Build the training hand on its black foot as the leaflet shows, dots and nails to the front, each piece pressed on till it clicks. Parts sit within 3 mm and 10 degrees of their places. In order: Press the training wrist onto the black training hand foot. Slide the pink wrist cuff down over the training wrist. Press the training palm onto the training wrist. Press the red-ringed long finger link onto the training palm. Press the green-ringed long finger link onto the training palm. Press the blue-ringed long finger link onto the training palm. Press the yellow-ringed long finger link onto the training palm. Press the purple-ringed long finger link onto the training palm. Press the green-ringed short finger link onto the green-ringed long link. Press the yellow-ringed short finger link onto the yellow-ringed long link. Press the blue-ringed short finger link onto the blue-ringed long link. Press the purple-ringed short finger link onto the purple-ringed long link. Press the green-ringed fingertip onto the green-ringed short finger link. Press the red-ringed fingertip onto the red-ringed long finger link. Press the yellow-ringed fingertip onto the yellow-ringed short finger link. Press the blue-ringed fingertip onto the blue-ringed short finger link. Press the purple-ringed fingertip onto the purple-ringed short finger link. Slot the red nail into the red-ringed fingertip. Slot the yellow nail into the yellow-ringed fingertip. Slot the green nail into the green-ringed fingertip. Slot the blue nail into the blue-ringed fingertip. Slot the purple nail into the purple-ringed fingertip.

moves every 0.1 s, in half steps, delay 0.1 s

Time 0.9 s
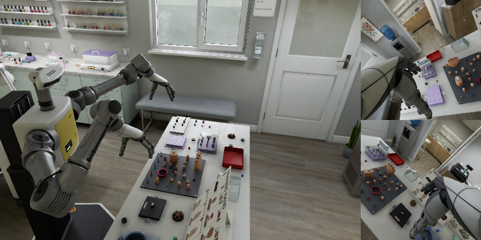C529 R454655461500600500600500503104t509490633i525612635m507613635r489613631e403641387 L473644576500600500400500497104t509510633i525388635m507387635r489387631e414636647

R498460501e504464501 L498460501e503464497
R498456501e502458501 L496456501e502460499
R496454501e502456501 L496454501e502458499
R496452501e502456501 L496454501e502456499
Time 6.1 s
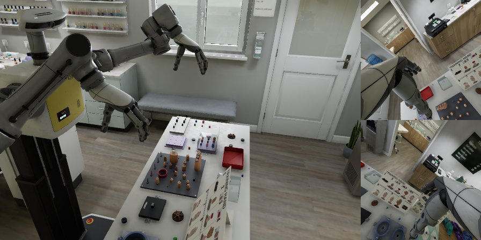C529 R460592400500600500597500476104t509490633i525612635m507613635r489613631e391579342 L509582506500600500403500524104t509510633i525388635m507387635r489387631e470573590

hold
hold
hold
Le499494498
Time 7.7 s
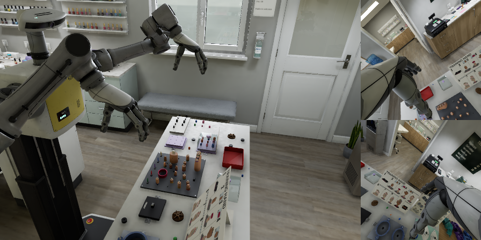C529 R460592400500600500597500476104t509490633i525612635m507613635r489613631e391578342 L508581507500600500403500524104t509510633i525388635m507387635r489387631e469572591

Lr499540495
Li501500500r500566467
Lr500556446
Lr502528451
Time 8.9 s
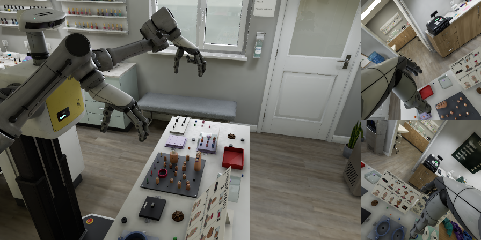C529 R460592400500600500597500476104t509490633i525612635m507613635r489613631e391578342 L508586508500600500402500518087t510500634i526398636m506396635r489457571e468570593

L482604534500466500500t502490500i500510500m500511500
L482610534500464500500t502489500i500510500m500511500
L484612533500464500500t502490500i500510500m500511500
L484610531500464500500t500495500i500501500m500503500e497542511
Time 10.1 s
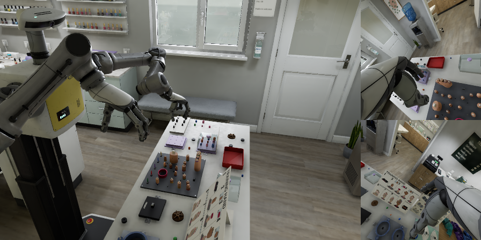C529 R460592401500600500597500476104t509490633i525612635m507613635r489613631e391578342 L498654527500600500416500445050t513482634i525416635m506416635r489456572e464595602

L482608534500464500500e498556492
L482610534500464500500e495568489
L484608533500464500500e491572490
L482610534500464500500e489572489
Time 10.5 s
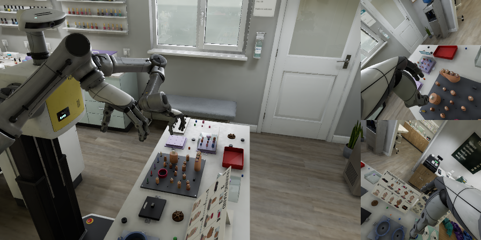C529 R460592401500600500597500476104t509490633i525612635m507613635r489613631e391579342 L495677534500600500433500425051t513483634i525415636m506416635r489456572e464606600

L482610534500464500500e487570489
L482606532499464498500e484568488
L483598529501466498500e484562488
L488578524502474499500
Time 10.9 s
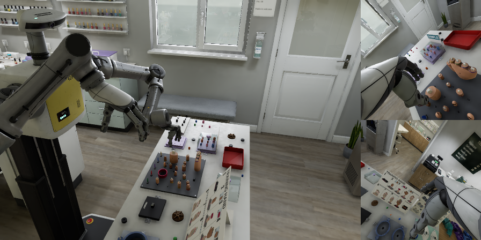C529 R460592401500600500597500476104t509490633i525612635m507613635r489613631e391579342 L492702541500600500458500409051t513483634i525415636m506416635r489456572e460624599

L492546515500486500500
L496516507499494498500
L497504503
L498500501500500500500
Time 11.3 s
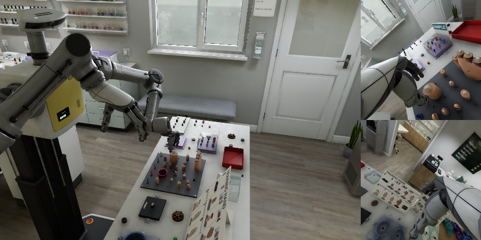C529 R460592401500600500597500476104t509490633i525612635m507613635r489613631e391579342 L491709543500600500464500407051t513483634i525415636m506416635r489456572e458628598

hold
hold
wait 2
L498496499
hold
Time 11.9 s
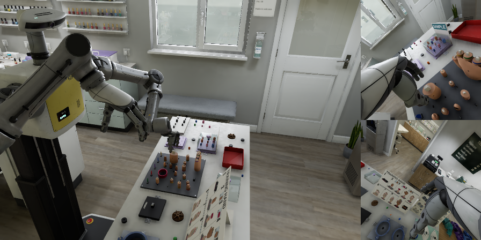C529 R460592401500600500597500476104t509490633i525612635m507613635r489613631e391579342 L491709543500600500464500407051t513483634i525415636m506416635r489456572e458628598

hold
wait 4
L499502502
L501506504
L503518505
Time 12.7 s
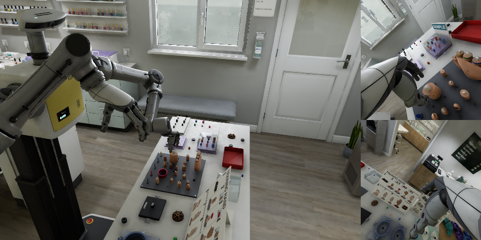C529 R460592401500600500597500476104t509490633i525612635m507613635r489613631e391579342 L491709543500600500464500407051t513483634i525415636m506416635r489457572e458628598

L503532505
L501544504
L501546502e498522486
L498540501e500518485
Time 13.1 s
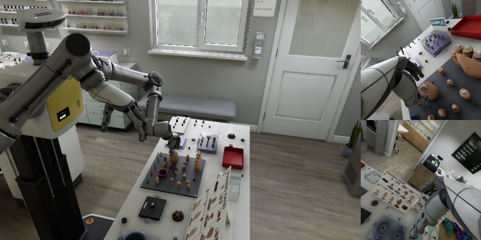C529 R460592401500600500597500476104t509490633i525612635m507613635r489613631e391579342 L492718544500600500464500407051t513483634i525415636m506416635r489457572e458632596

L498528501
L499516502
hold
L498500501
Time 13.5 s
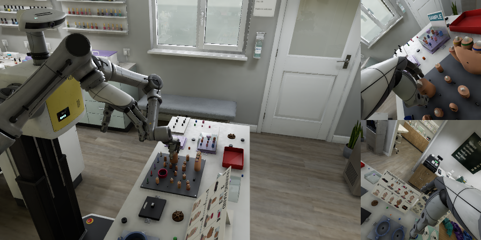C529 R460592401500600500597500476104t509490633i525612635m507613635r489613631e391579342 L492722544500600500464500407051t513483634i525415636m506416635r489457572e457634595

L498500501500498500500t500498500i500502500m500502500
Lt501495500i500505500m500505500
Li500505500
Lt501496500i500506500m500505500
Lt501496500i500506500m500505500
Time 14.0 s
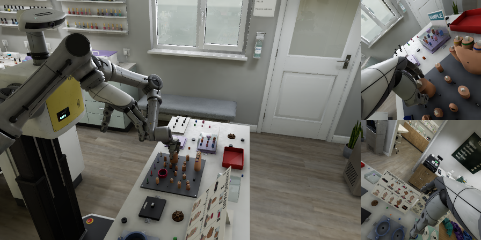C529 R460592400500600500597500476104t509490633i525612635m507613635r489613631e391579342 L492722544500600500465500406043t514479634i525419636m506420635r489456572e457634595

Li500506500m500505500
Lt500497500i500506500m500505500
Lt500501500i500506500m501500500
Lt500497499i500502499m500501499r500500499
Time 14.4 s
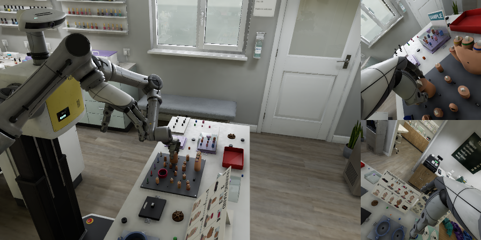C529 R460592401500600500597500476104t509490633i525612635m507613635r489613631e391579342 L492722544500600500465500406035t514477634i526426636m506425636r489456572e457634595

L498498501t501491499i500503499m500503499r500500498
Lt501488498i499503499m500505499r500500497
Lt501491499m500504499r500500497
Lt501491498r500500497
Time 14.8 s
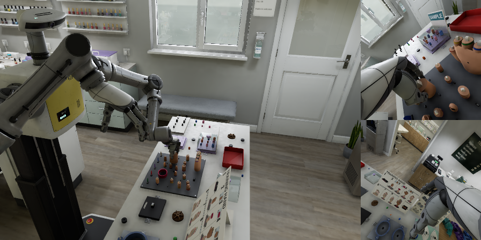C529 R460592401500600500597500476104t509490633i525612635m507613635r489613631e391579342 L492722544500600500465500406033t514475634i526426636m507425635r489456570e457634595

L498496501t500491498i500505498r500500497
L498494501t500491498r500500497
L498488501t500491499r500500497
L498482501t500491498i499504499m500505498r500499497
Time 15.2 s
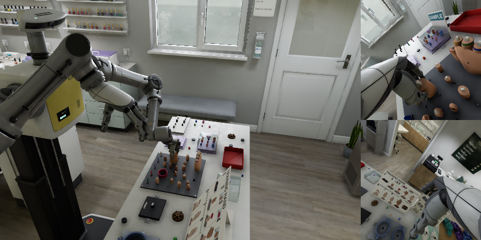C529 R460592401500600500597500476104t509490633i525612635m507613635r489613631e391579342 L492722544500600500465500406033t514475634i526427635m507425635r489456566e457634595

L498472501
L498466501t501491498r500499497
L499470502t501489498i499505499
L498482501t501488497i499506499m500505498r500499498
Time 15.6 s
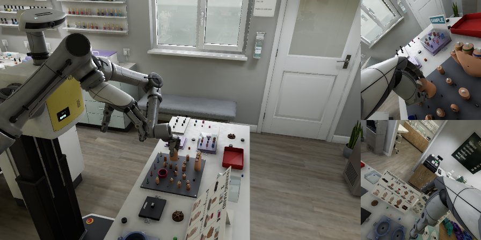C529 R460592401500600500597500476104t509490633i525612635m507613635r489613631e391579342 L492716544500600500465500406033t514475634i526427635m507426635r489455562e458631597

L498492501t501486497m500506498
L498496501t501487497r500498499
Lt501487497
Lt501487497
L498496501t501487497
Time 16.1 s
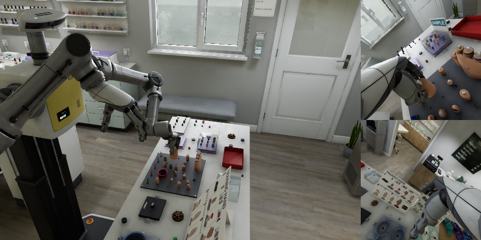C529 R460592401500600500597500476104t509490633i525612635m507613635r489613631e391579342 L492715544500600500465500406033t514475634i525426635m507425635r489453560e458631597

L498492501t501487497
L499486498500502500500t501487497
L502476483500508500500t501487497e512486493
L504466460500518500500t501487497e522484480
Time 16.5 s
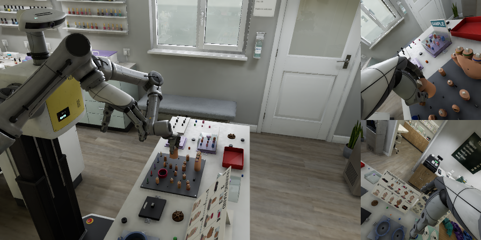C529 R460592401500600500597500476104t509490633i525612635m507613635r489613631e391579342 L492713543500600500464500407033t514475634i525426635m507425635r489453560e458630597

L509474425500534500500t501487497e531494454
L511490396500546500500t501487497e536506432
L510498381500552500500t500487497e537510422
L501498380500554500500t500487497e533508423
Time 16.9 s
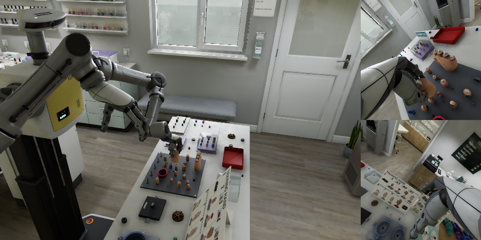C529 R460592400500600500597500476104t509490633i525612635m507613635r489613631e391579342 L494709523500600501437500422033t514475634i525426635m507425635r489453560e465629585

L487500381500554500500t500487497e529508424
L473502385499554498500t500487497e524508425
L460504389499554498500t500487497e518510427
L450506389500554500500t500487497e514510428
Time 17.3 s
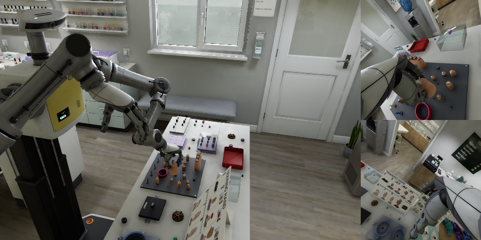C529 R460592400500600500597500476104t509490633i525612635m507613635r489613631e391579342 L491710502500600502415501447033t514475634i525426635m507425635r489453560e470631573

L446508390498554501500t500487497e511508427
L444506391499554502500t500487497e511504425
L444506391501554502500t500487497e508502423
L444506393500554500500t500487497e506502422
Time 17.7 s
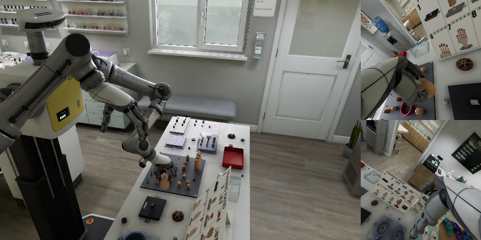C529 R460592400500600500597500476104t509490633i525612635m507613635r489613631e391579342 L479712476500600503401501488033t514475634i525426635m507425635r489453560e473633553

L445506397498552501500t500487497e503498427
L451506410499546502500t500487497e501496435
L467500438499532502500t500487497
L482500470498516501500t500487497
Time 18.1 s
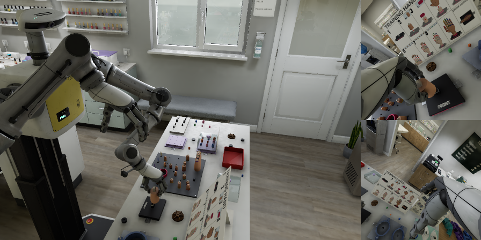C529 R460592400500600500597500476104t509490633i525612635m507613635r489613631e391579342 L470713457501600503402500520033t514475634i525426635m507425635r489453560e473632540

Lt500487498
Lt500487498
L499498502498500501500t500487497
Lt500487497
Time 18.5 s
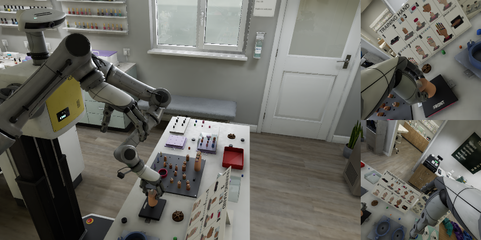C529 R460592400500600500597500476104t509490633i525612635m507613635r489613631e391579342 L469713456501600502402500522033t514475634i525426635m507425635r489453560e473632539

Lt500487497
Lt500487497
Lt500487497
Lt500487497
Lt500487497
Lt500487497
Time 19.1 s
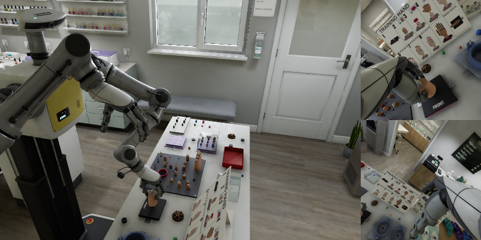C529 R460592400500600500597500476104t509490633i525612635m507613635r489613631e391579342 L469713456501600502403500522033t514475634i525426635m507425635r489453560e473633539

Lt500487497
Lt500487497
Lt500487497
Lt500487497
L499498504t500487497
Lt500487497
Lt500487497
Lt500487497
Lt500487497
Lt500487497
Lt500487497
L496502501t500487497
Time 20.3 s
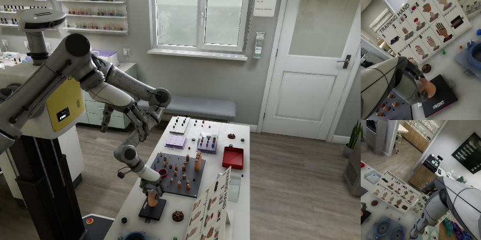C529 R460592400500600500597500476104t509490633i525612635m507613635r489613631e391579342 L469713456501600502402500522033t514475634i525426635m507425635r489453560e473633539

L494510500501498502500t500487497
L494516502t500487497
L496518501t500487497
L499518502t500487497
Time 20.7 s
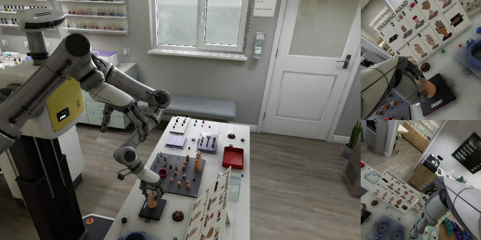C529 R460592400500600500597500476104t509490633i525612635m507613635r489613631e391579342 L469717456500600503402499521033t514475634i525426635m507425635r489453560e472635539

L499518502t500487497
L499516502t500487497e497506497
L499510502t500487497e499502496
L499504502t500487497e499500498
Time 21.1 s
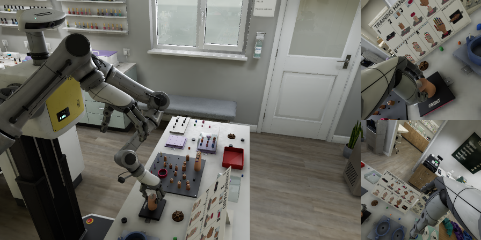C529 R460592400500600500597500476104t509490633i525612635m507613635r489613631e391579342 L469720456500600502402499521033t514475634i525426635m507425635r489453560e471636538

Lt500487497
Lt500487497
Lt500487497
Lt500487497
Lt501478494i499511497m499511496r500501501
Lt503466488i498517495m499517494
Lt503466488
L499502502t503465487i498518495m499518493r500500499
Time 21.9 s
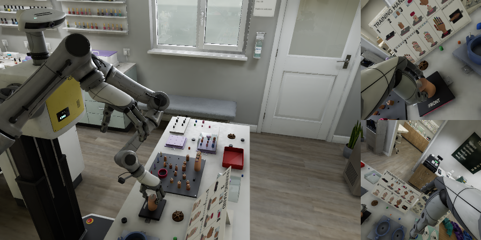C529 R460592400500600500597500476104t509490633i525612635m507613635r489613631e391579342 L469720456500600502402499521031t515474634i526427635m507426635r489454561e471636538

L499506502t503465487
L497508503t503465487m499519493
L497514503t503465487
L498518501t503465487
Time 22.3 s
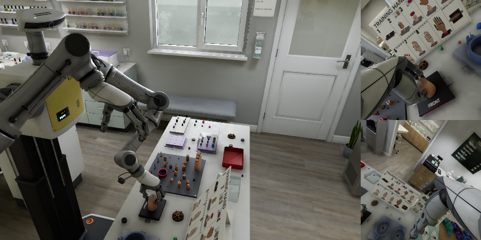C529 R460592400500600500597500476104t509490633i525612635m507613635r489613631e391579342 L469721456500600502402500521031t515473634i526427635m506426635r489454560e470637538

L499520502t503465487
L497522503t504465487i497518494m500517493
L497522503t504465487
Lt504465487m500517494
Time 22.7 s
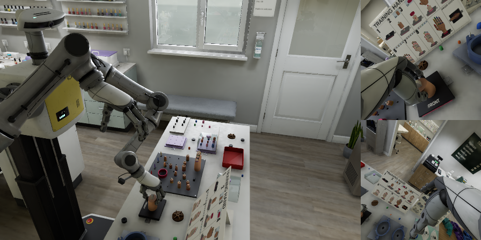C529 R460592401500600500597500476104t509490633i525612635m507613635r489613631e391579342 L469721456501600502402500521031t515474633i526428635m506427634r489454560e470637538

Lt504464487
Lt504464488
Lt504464488
Lt504464487
L495516503t504464487
L495510503t504464487
L497502503t504464488
R499498502 L497496503t504464488e503494497
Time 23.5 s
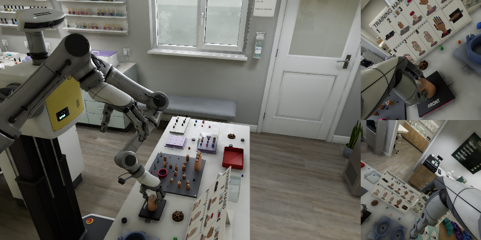C529 R460592400500600500597500476104t509490633i525612635m507613635r489613631e391579342 L469721456500600502402500521031t515474633i526428635m506427634r489454560e470637538

L496494501t504464488
L496492501t504464487
Lt504464487
Lt504465487
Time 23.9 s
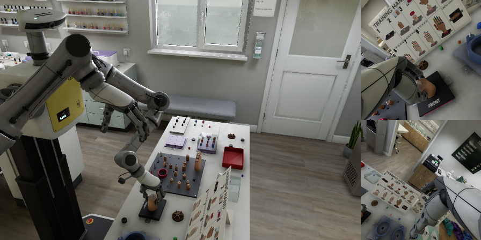C529 R460592400500600500597500476104t509490633i525612635m507613635r489613631e391579342 L469721456500600503402499521031t515474634i526428635m506426635r489454560e471637538

Lt504465487i497519494
Lt504465487m500518493
Lt502481496i499510498m500509497
L496496501t500500501i501500500m500501500
Lt500501500m499500500
L497498503i500499500m500499500
L499500502t500500499
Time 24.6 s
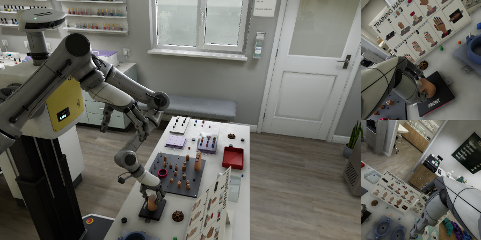C529 R460592400500600500597500476104t509490633i525612635m507613635r489613631e391579342 L469720456500600502402500521035t514476634i527426636m506424636r489454560e471637538

L499502502t500501499i499499499m500500499
Lt499505499i499496499m500496499r500500501
Lt499507500i499491499m500491499r500502505
L500498506t499503500i500494500m500494500r500502506
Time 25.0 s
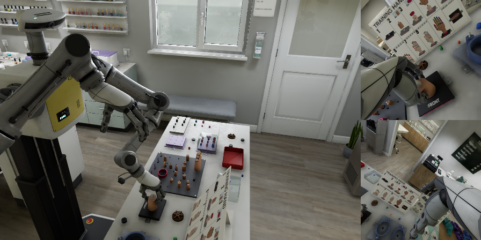C529 R460592400500600500597500476104t509490633i525612635m507613635r489613631e391579342 L468721456500600502402499521043t514480633i525421635m506420635r489454561e470637538

L499498513t499503501i500494501m500495501r500502507
L503496536498498501500t499505501i500494501m500495501r500501506
L508496568498496501500t499506500i500494500m500495500e507488558
L511494596498494501500r500500503e509482580
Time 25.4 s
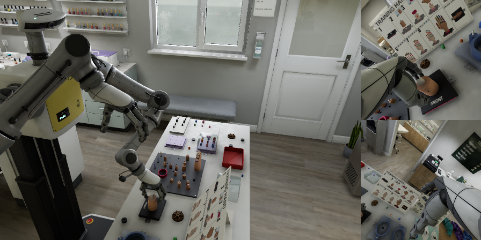C529 R460592400500600500597500476104t509490633i525612635m507613635r489613631e391579342 L469720463500600502402499520056t513485634i525413636m506413636r489457570e471636545

L515494610498494499500e506478594
L514496614500494500500e500478599
L516494616500494500500e494472601
L514494616500494500500e490468602
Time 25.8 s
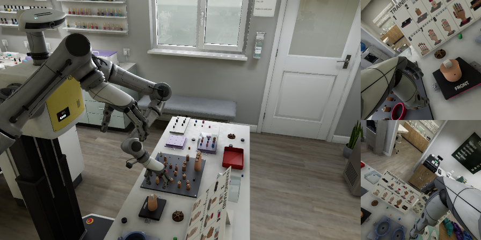C529 R460592401500600500597500476104t509490633i525612635m507613635r489613631e391579342 L472719482500600501401500516060t512487634i526411635m506411635r489457571e472632560

L514494616500494500500e484466602
L515496612500494500500e480466596
L515496604498494501500e476464589
L510496582498494501500e479470568
